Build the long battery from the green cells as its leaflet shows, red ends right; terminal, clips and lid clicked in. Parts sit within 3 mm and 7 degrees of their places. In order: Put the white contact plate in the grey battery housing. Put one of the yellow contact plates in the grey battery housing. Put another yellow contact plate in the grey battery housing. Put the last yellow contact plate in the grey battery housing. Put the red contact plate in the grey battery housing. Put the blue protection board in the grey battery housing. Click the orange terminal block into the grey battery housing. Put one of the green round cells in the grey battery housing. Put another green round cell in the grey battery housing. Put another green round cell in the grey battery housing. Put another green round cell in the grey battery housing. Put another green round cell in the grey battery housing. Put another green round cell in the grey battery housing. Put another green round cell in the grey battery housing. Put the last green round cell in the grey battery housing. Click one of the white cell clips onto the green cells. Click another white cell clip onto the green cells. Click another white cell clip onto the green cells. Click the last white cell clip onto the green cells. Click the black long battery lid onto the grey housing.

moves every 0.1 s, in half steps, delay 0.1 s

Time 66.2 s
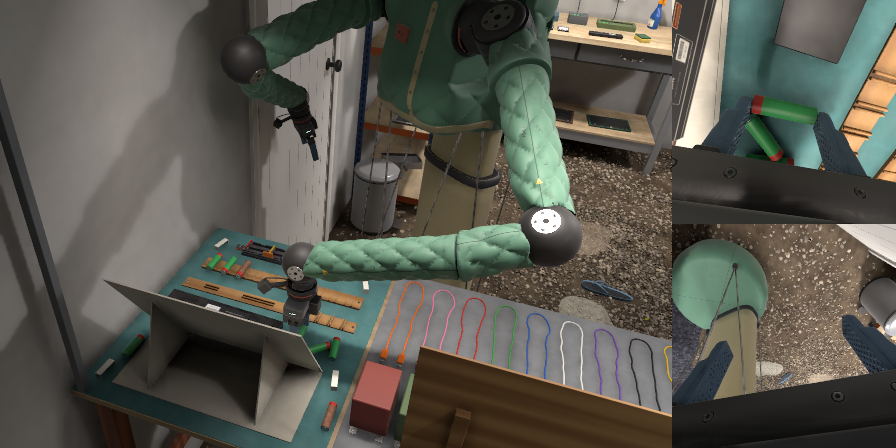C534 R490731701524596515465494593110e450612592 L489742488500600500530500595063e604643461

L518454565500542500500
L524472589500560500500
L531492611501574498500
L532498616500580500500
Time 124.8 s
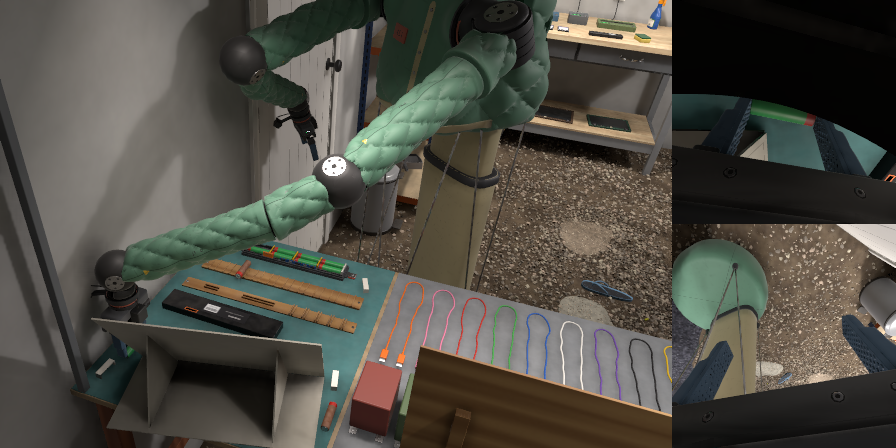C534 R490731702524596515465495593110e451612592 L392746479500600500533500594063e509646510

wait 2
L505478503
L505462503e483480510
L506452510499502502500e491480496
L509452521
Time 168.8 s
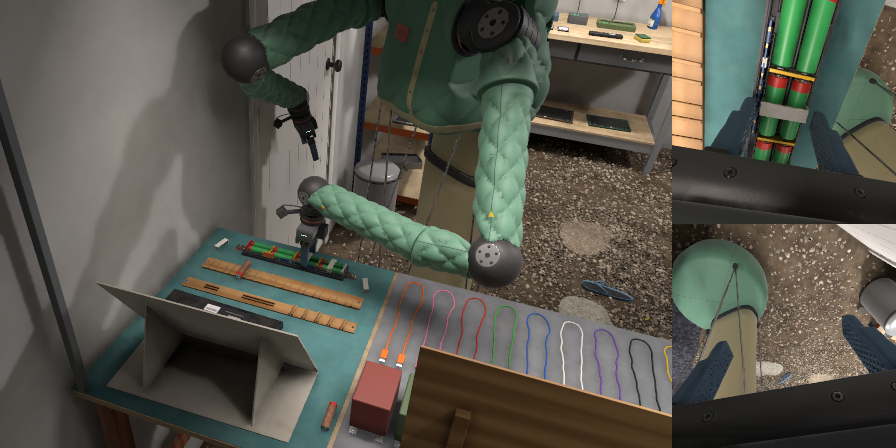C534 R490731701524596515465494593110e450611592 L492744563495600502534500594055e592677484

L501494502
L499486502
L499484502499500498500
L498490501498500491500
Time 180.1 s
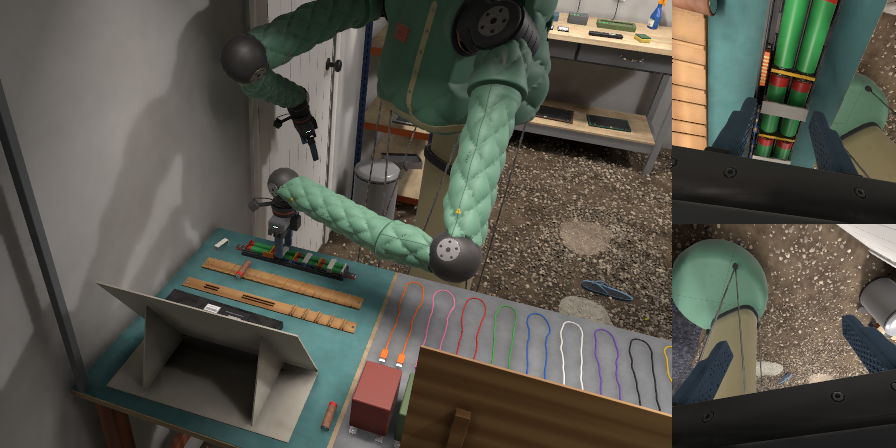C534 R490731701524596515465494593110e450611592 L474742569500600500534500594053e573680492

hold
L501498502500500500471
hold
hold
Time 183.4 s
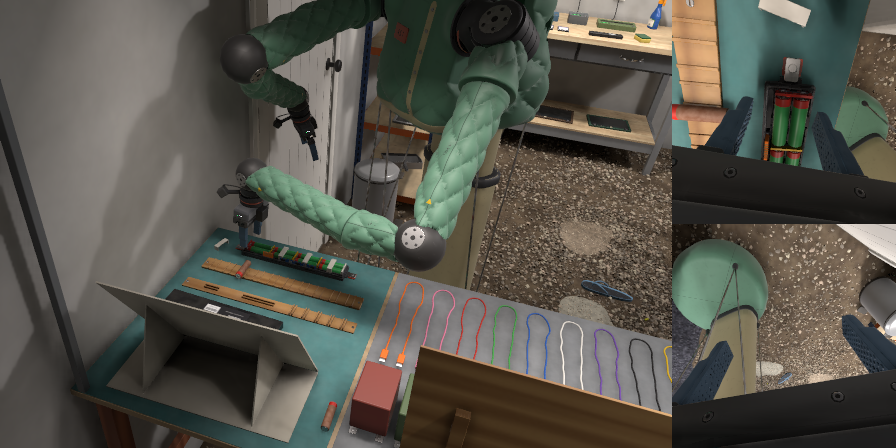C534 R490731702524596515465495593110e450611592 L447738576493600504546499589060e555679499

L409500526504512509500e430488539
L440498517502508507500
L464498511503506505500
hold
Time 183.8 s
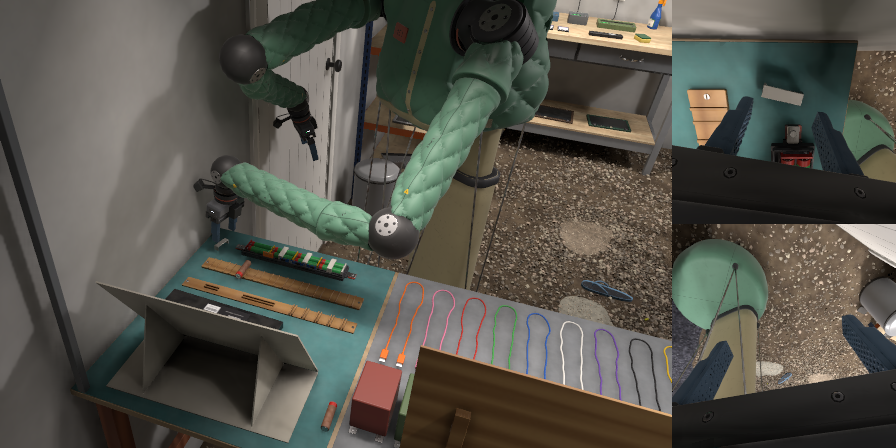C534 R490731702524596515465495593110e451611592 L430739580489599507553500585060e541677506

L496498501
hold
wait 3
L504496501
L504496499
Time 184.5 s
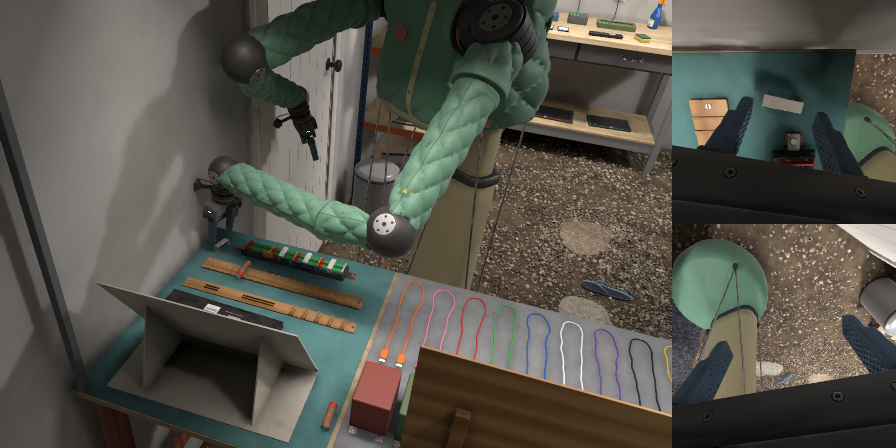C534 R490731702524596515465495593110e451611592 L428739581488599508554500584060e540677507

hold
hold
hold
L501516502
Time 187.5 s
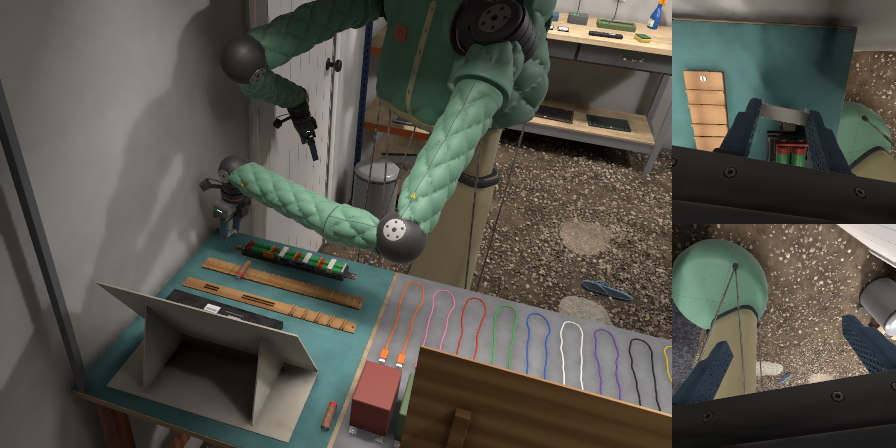C534 R490731702524596515465495593110e451611592 L437737579488599506548500588045e548679503

L587508484500480500500
L558508492501488498500
L536508497501492498500
L515502500
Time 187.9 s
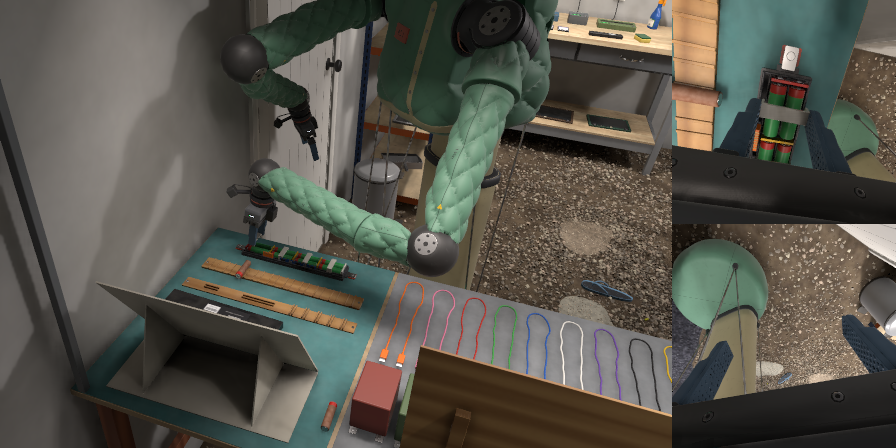C534 R490730701524596515465494593110e450611592 L455738575487599505535500594045e563681497

hold
L501498502
hold
L501500502
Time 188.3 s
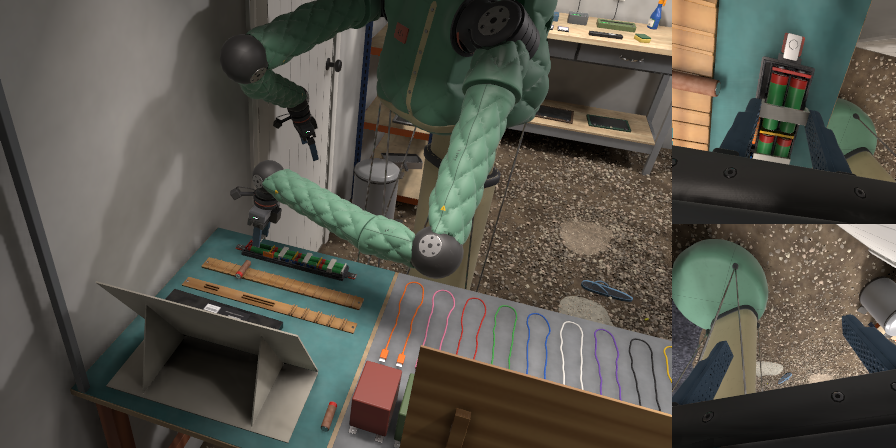C534 R490731701524596515465495593110e450611592 L457739575487599505534500594045e564682496

L503510503
L503522503499498502500
L503526503
L501522502
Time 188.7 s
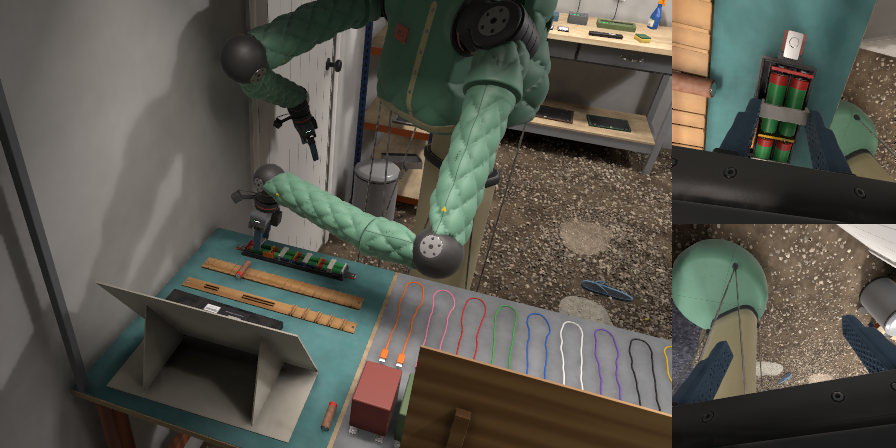C534 R490731701524596515465495593110e451611592 L457742575487599504533500594045e565683497

L502512501
hold
hold
hold
L503508503
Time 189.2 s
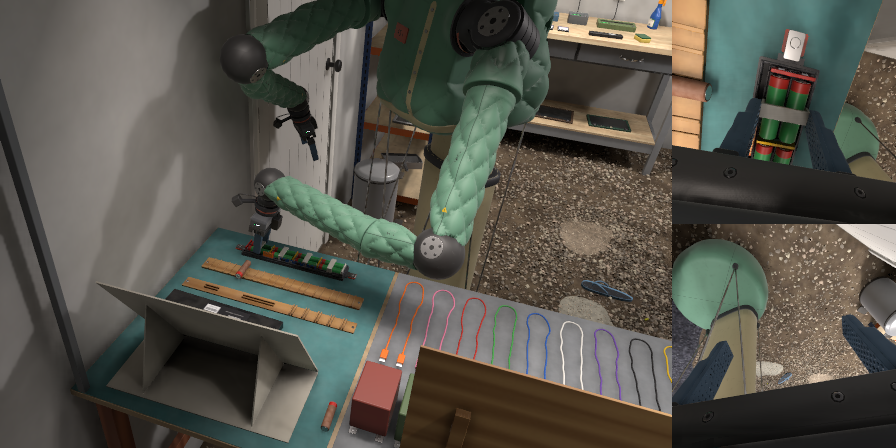C534 R490731702524596515465495593110e450611592 L457744575486599504533501594045e566684498

L503514503
L504520501
L504524501
hold
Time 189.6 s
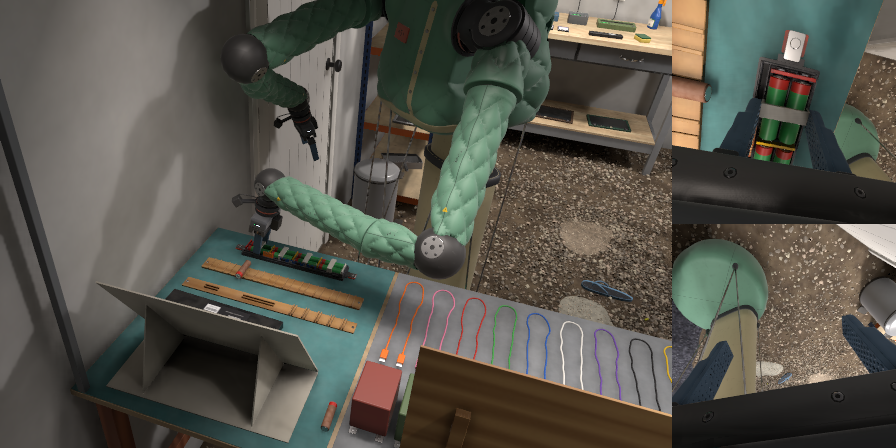C534 R490731702524596515465494593110e450611592 L457745575485599505533501594045e566684498

hold
L504514501
L504506501
L504498501
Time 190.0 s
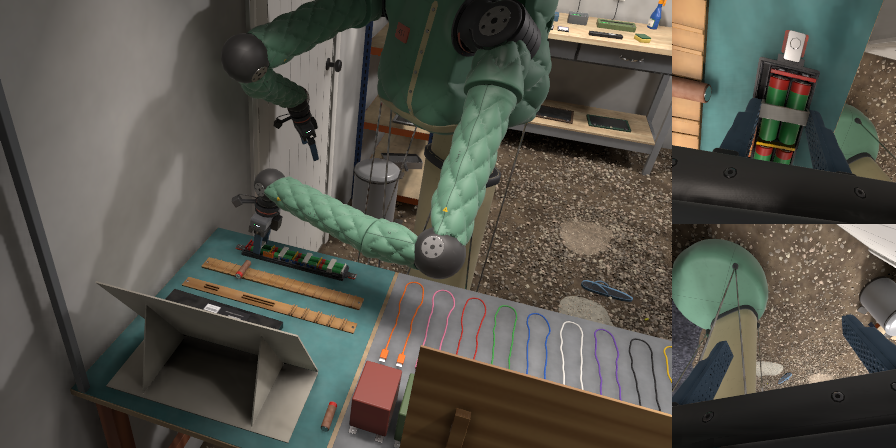C534 R490731702524596515465495593110e450611592 L457745575486599505533500594045e566684498

L504494501
L504492501
hold
hold
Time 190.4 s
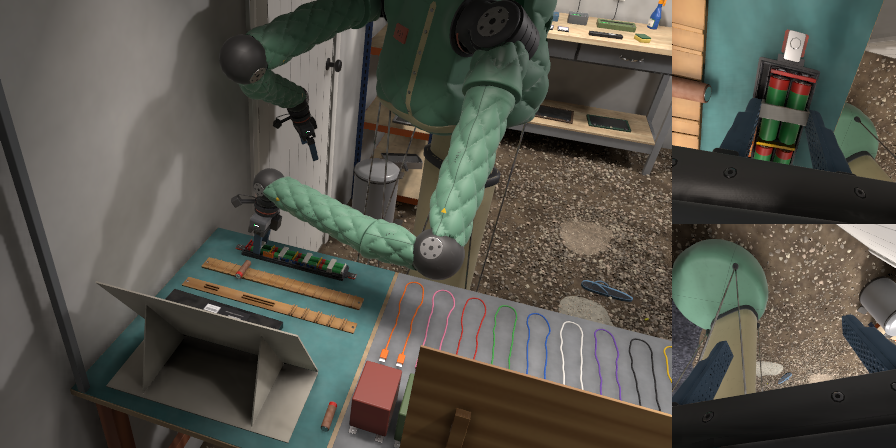C534 R490731701524596515465495593110e450611592 L457745575486599505533500594045e566684498

L504496501
L504498501498500499515
hold
hold
hold
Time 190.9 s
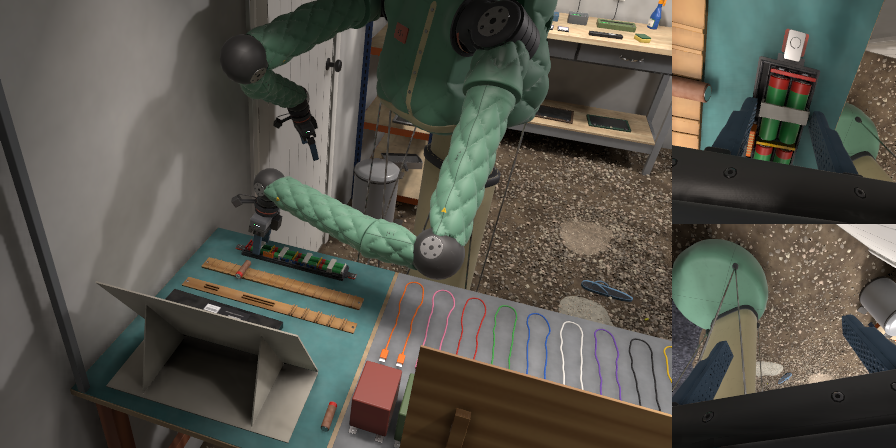C534 R490731702524596515465495593110e450611592 L457745575486599504533501594060e566684498

L501498502
hold
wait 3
L501484502
L499470498500500500516
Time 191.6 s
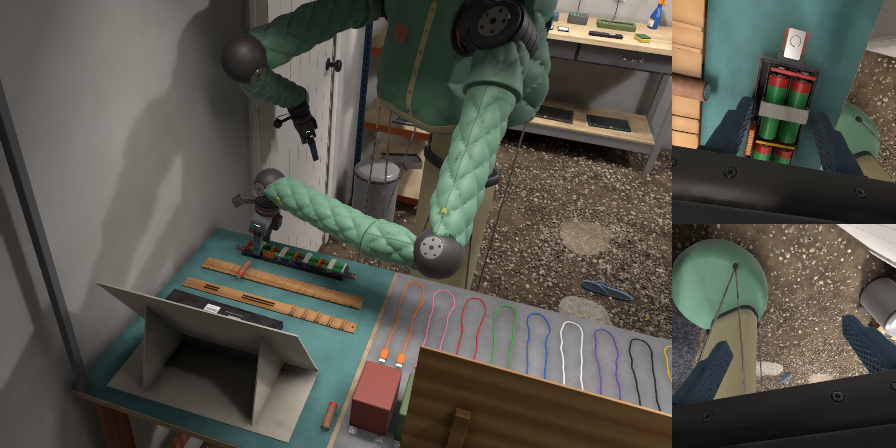C534 R490731701524596515465495593110e450611592 L457745575486599504533501594060e566684498

L494462476501500498500
L487464447499500496500
L479474414497502495500e493460463
L471488389498502493500e496456460
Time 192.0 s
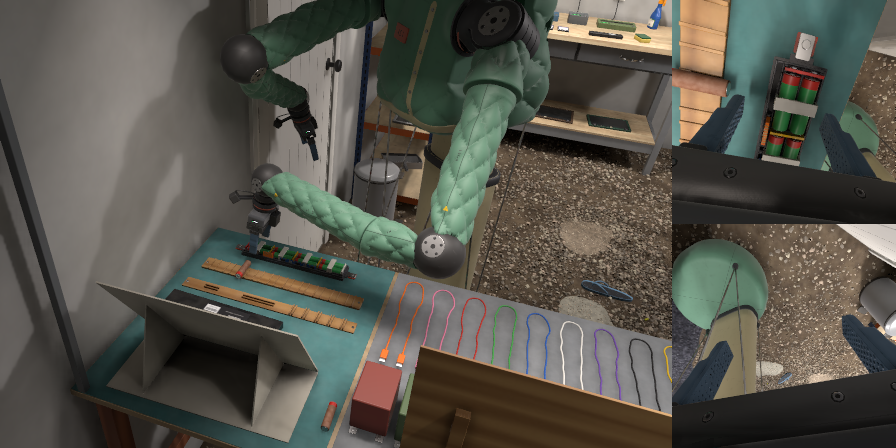C534 R490731702524596515465495593110e450611592 L456739570488599504533500594076e565681495

L468498376498502493500
L469502374498502493500
L470502378498502493500
L468500376498500493500
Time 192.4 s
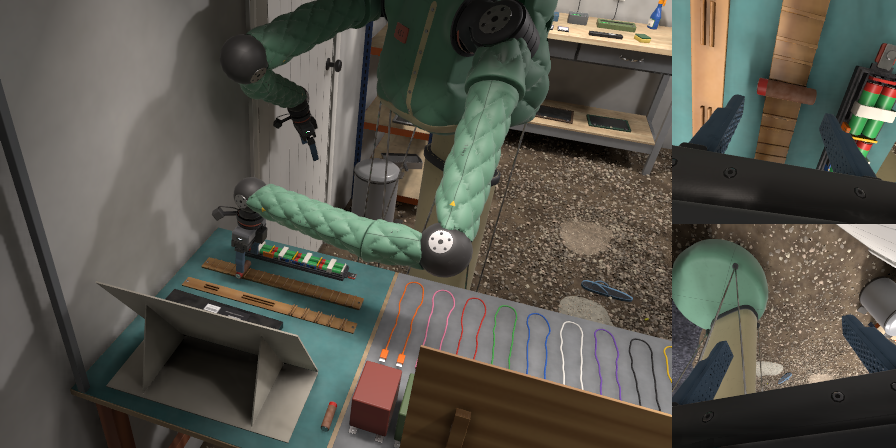C534 R490731701524596515465494593110e450611592 L450738546492600503535500594076e566673487

L470500378496500493500
L470500385495502495500
L473500398497502495500
L477500415497500495500
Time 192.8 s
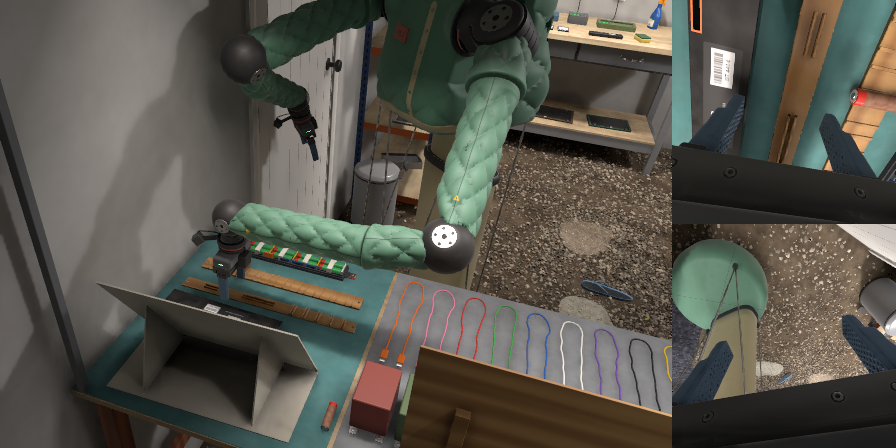C534 R490731701524596515465494593110e450611592 L444739521498600501535500594076e565666483

L486500443
L492496467e482488499
L498496485
hold
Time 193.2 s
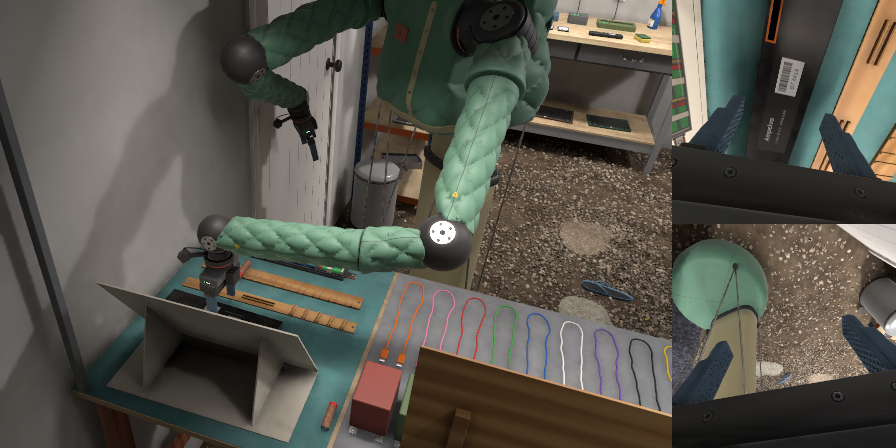C534 R490731701524596515465494593110e450612592 L440740507500600500535500594076e563663481

hold
hold
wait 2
L499496504
hold
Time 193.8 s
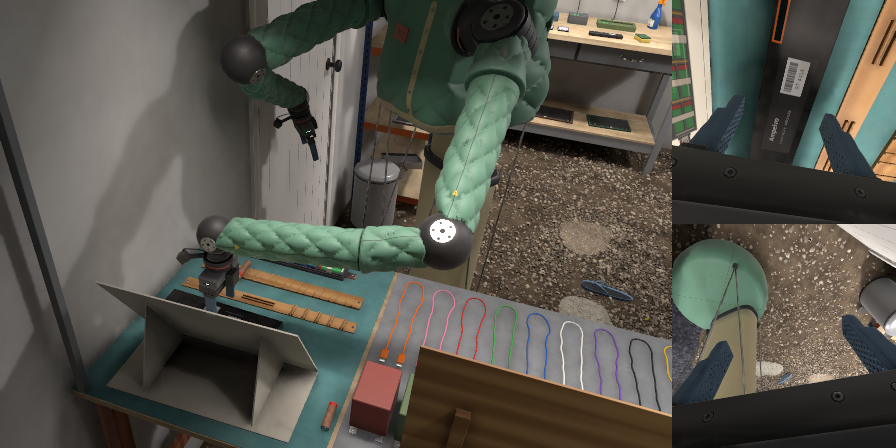C534 R490731701524596515465494593110e450612592 L440740506500600500535500594076e562663481

L499496504
hold
hold
L501514504
L500532506
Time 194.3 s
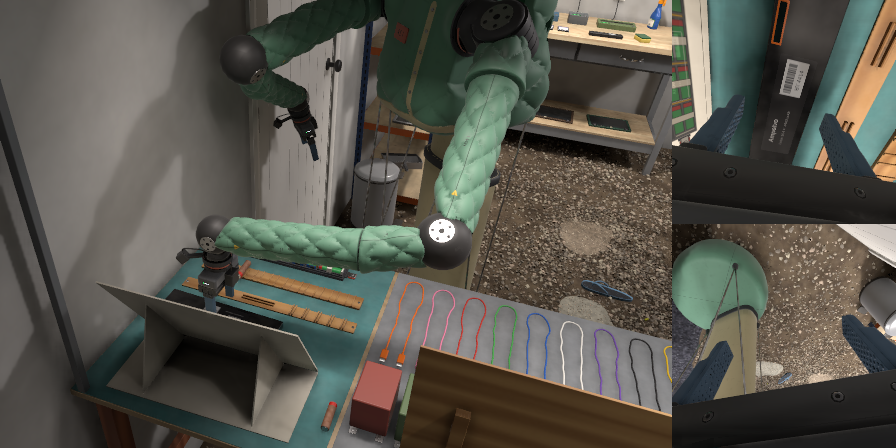C534 R490731701524596515465494593110e450612592 L439740506500600500535500594076e562663481

L500538506
L499530504
L499516504
L501504502
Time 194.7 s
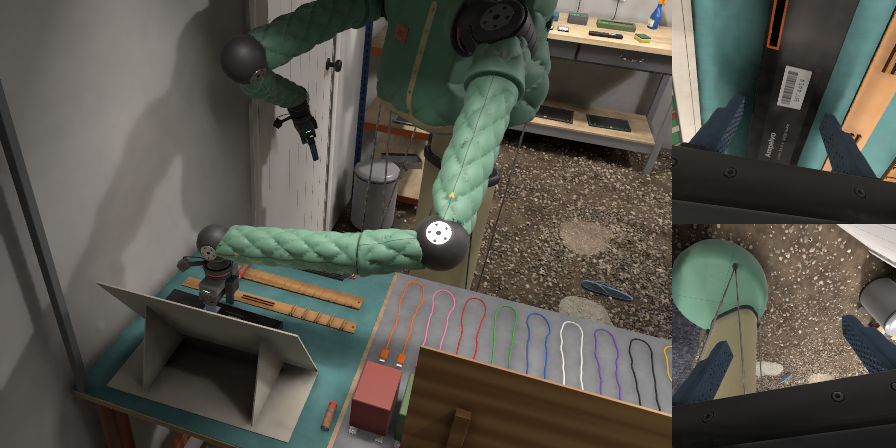C534 R490731701524596515465494593110e450612592 L439747507500600500535500594076e561665483

hold
hold
L501496502500500500460
L501496502500500500460
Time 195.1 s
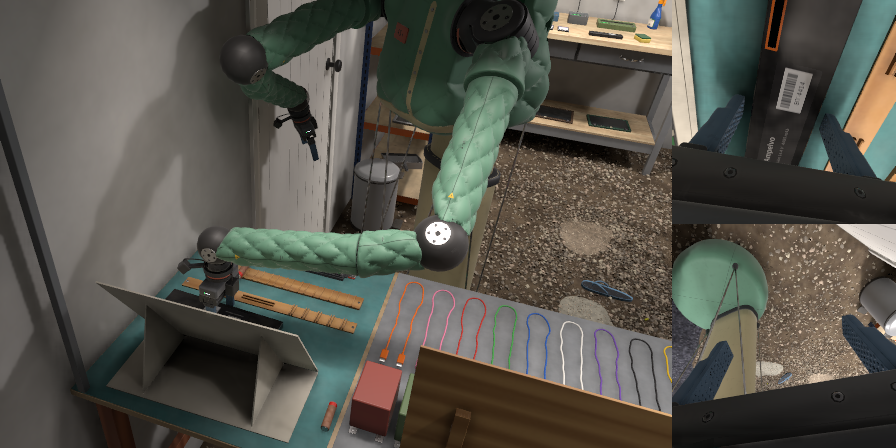C534 R490731701524596515465494593110e450612592 L439748507500600500535500594076e561666483

L501496502500500500460
L501498502500500500460
L501498502500500500490
L499498502500500500490
L499498502500500500490
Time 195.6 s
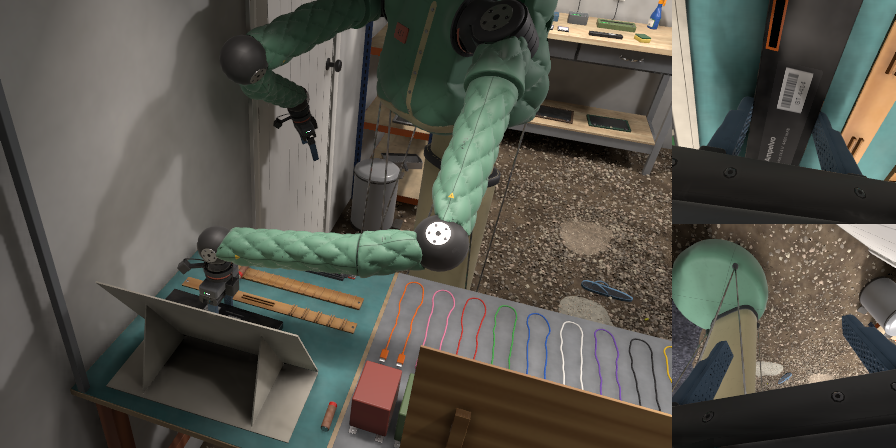C534 R490731701524596515465494593110e450612592 L439747507500600500535500593058e562666483

hold
L501498502
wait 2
L501480502
L504464507
L518450525
L539450549
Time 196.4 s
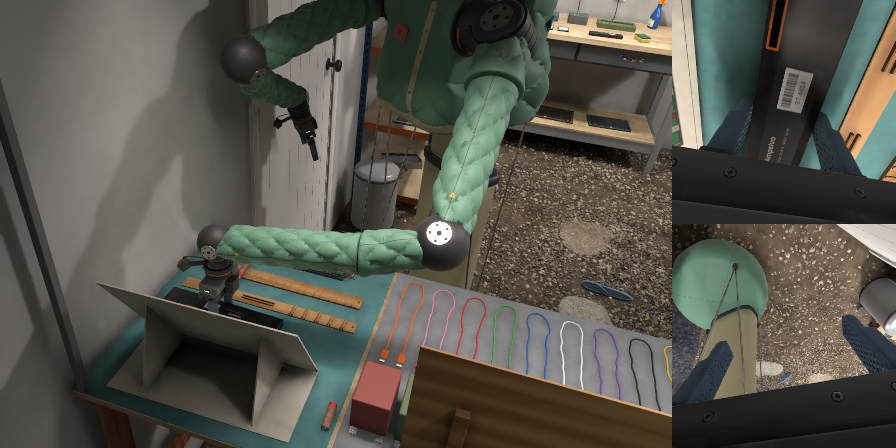C534 R490731701524596515465494593110e450611592 L440745507500600500535500594058e562665482

L563462574
L579480593e534512497
L588494606501498498500e535518501
L586498605
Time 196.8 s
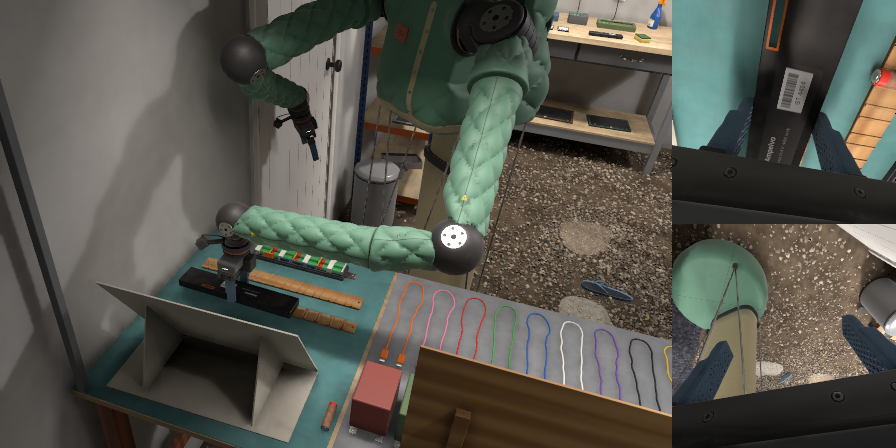C534 R490731701524596515465494593110e450612592 L451738521499600500535500594058e570665480

L584502605501498498500
L583500600
L576500590
L563498576
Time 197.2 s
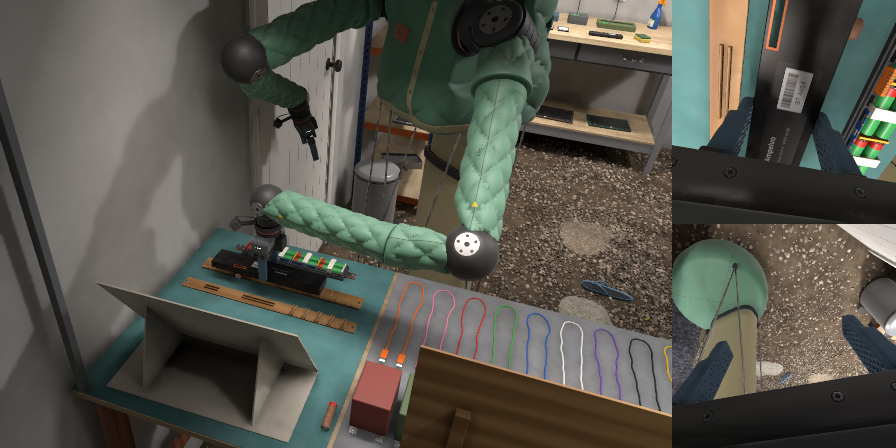C534 R490731701524596515465494593110e450611592 L468738541500600500534500594058e578670481

L542498552
L526498534
L512498516
L504498507
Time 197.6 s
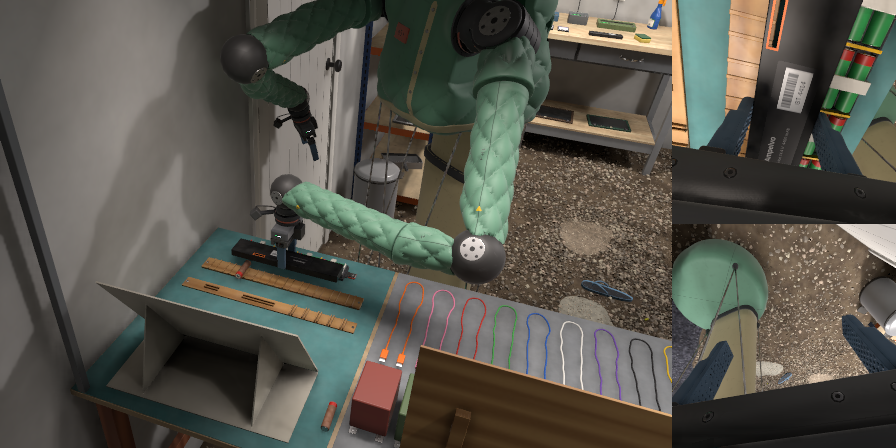C534 R490731701524596515465494593110e450611592 L478738553500600500534500594058e582673483

hold
hold
L504500516500498500500
L511502530
L514504541e489510512
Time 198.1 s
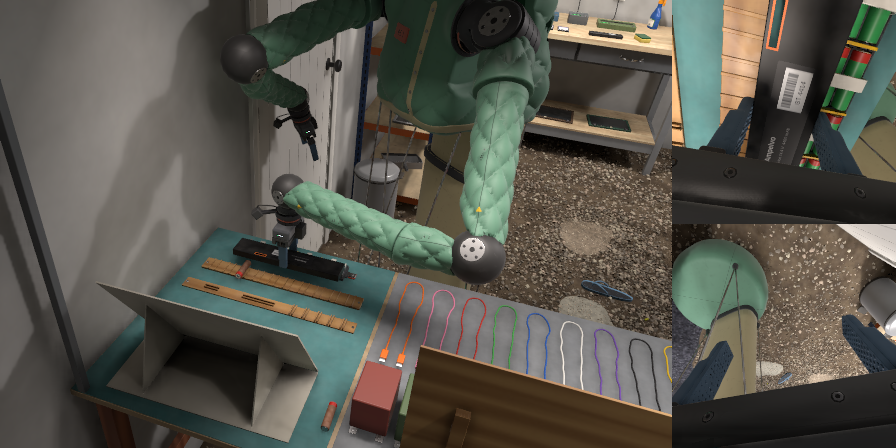C534 R490731701524596515465494593110e450611592 L478738554500600500534500594058e582674483

L516504543
L516506543
L514508541500498500500
L509516527
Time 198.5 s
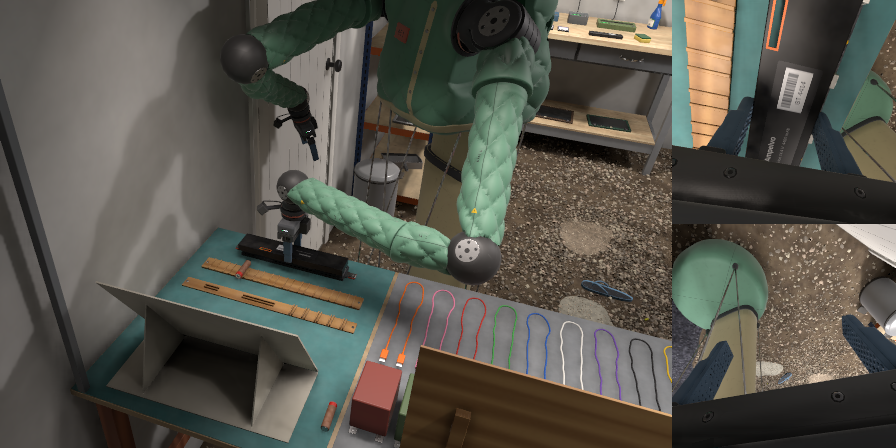C534 R490731702524596515465494593110e450611592 L482740563500600500533500594058e581678487

L503522511
L501524502
L501522502
L501512502
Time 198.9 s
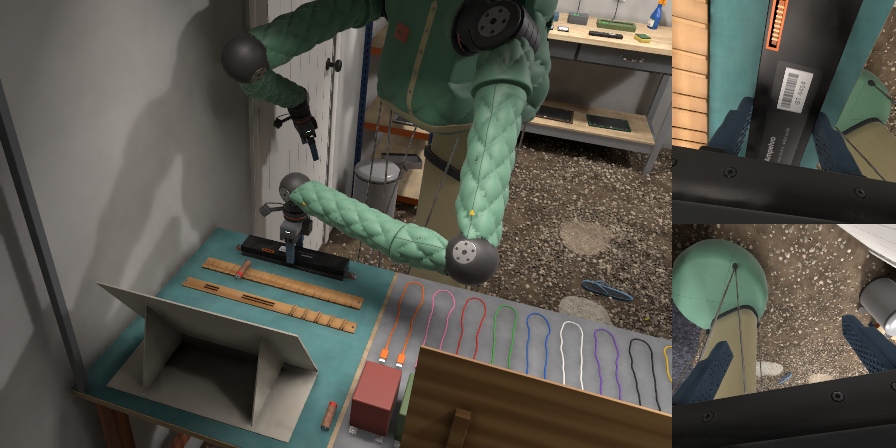C534 R490731701524596515465494593110e450611592 L482744565500600500532499595058e581679488

L501504502
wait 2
L501510502
L501518502
L501524502
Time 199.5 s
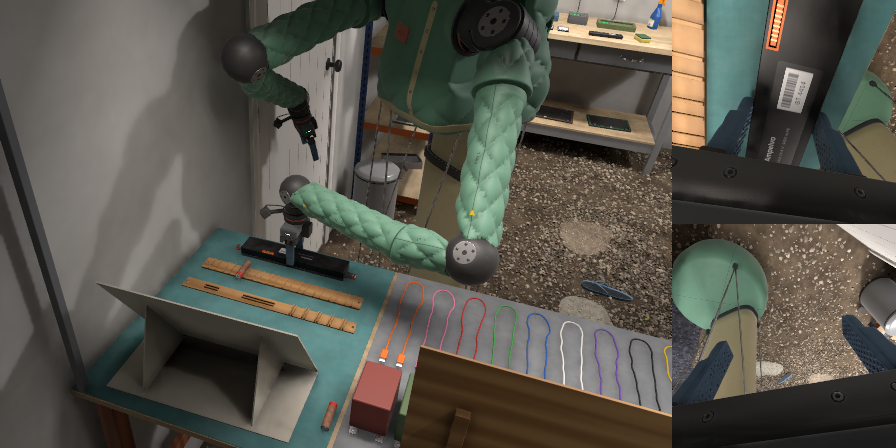C534 R490731701524596515465494593110e450611592 L482745565500600500533500594058e581679488

L501530502
hold
hold
L501516502
